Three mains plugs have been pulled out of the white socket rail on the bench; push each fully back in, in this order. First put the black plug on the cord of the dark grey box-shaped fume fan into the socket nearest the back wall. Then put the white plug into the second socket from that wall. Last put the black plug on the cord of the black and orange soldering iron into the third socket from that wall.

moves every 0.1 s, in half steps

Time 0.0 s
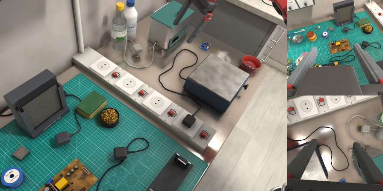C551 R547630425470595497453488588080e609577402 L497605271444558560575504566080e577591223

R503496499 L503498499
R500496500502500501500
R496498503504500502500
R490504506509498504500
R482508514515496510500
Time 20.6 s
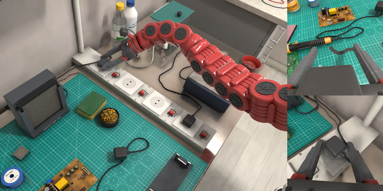C551 R477677428421561491489500599052e567634399 L497670271444558560575504566080e577656223

hold
R502494496498500499514
R502496496
hold
hold
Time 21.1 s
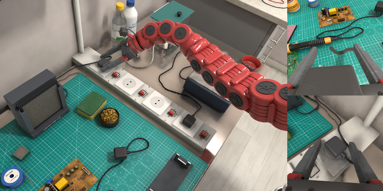C551 R477677427422561490488501599061e566633399 L497670271444558560575504566080e577656223

hold
hold
hold
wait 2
R507482499
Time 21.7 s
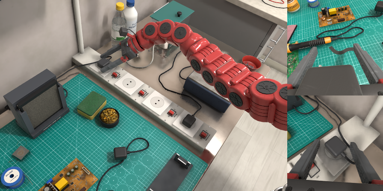C551 R477677427422562490488501599066e566633399 L497670271444558560575504566080e577656223

R513464502
R526438506
R541422516501502498500
R562424537501508489500
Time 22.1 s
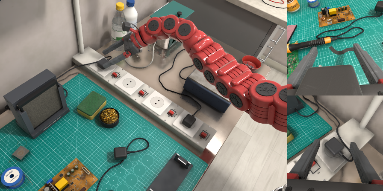C551 R480670429422562491489501599066e569631399 L497670271444558560575504566080e577656223

R581442558500514482500
R596464576499518475500
R605482585498520472500
R612496590499522470500
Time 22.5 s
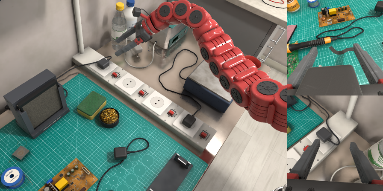C551 R493662439428570498498501600066e573623403 L497670271444558560575504566080e577656223

R613510587497522470500
R608518584499522470500
R599524575500520473500
R581524558500514478500
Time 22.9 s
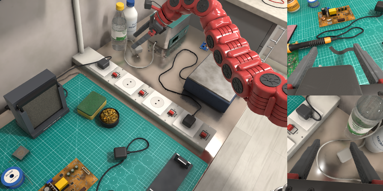C551 R509665453440580505509501600066e577617408 L497670271444558560575504566080e577656223

R562520542501510485500
R537510525500506491500
R519504512500504496500
hold
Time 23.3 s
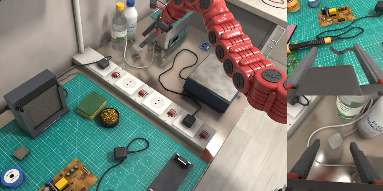C551 R517668458446584507514501599066e578616410 L497670271444558560575504566080e577656223

hold
R504496497
hold
hold
R496514500
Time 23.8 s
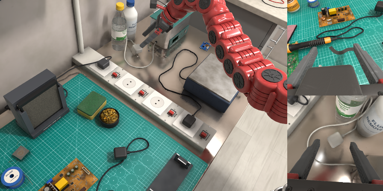C551 R517668458446584507514501599066e578616410 L497670271444558560575504566080e577656223

R488532501
R481552502500498500500
R477560502
R478552505
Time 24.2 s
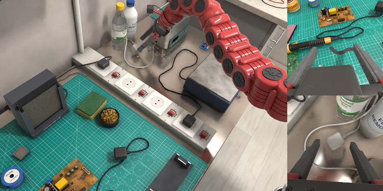C551 R515675459446584506514501599066e576618411 L497670271444558560575504566080e577656223

R481540502
R488524501
hold
R498502499
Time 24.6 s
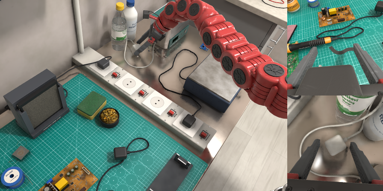C551 R512681459446584506513501599066e575619412 L497670271444558560575504566080e577656223

R501500498502500501460
R501498498502500501460
R501498498500500500460
R501496498500500500460
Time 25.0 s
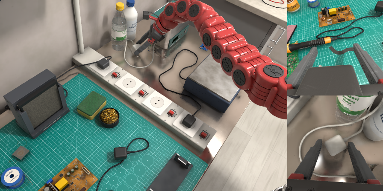C551 R512681459446584507513500599053e575619412 L497670271444558560575504566080e577656223

R501496498500500500460
R503496499500500500490
R503496499500500500490
R503496499500500500490
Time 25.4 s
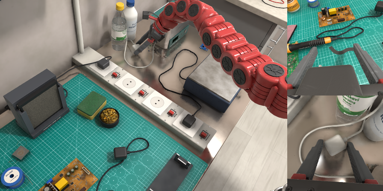C551 R512681459446584507513501599052e574619412 L497670271444558560575504566080e577656223

hold
hold
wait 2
R505478498
R509458495
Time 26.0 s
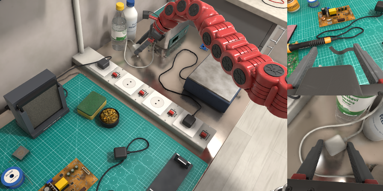C551 R512680459446584507514501599052e575619412 L497670271444558560575504566080e577656223

R513432491
R519418480500502500500e506474478
R527422469499514502500
R532434453499528502500e530516439
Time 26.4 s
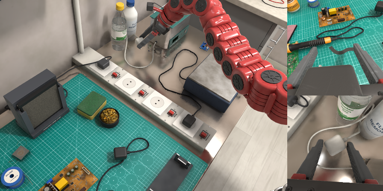C551 R515669457446584509517500598052e576617409 L497670271444558560575504566080e577656223

R534450436500538500500e553540433
R533462423500542500500e571548446
R526470415501542498500e576542464
R518482409498542499500e566534479
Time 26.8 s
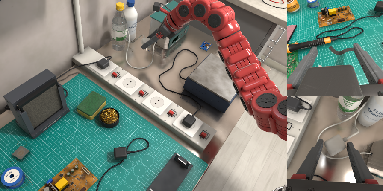C551 R520663448449583522538499593052e587623400 L497670271444558560575504566080e577656223

R509492404496544500500e544526484
R502498405496546500500e516526481 L501498498
R496500409496548500500e486524473
R490496412496550503500e464520464
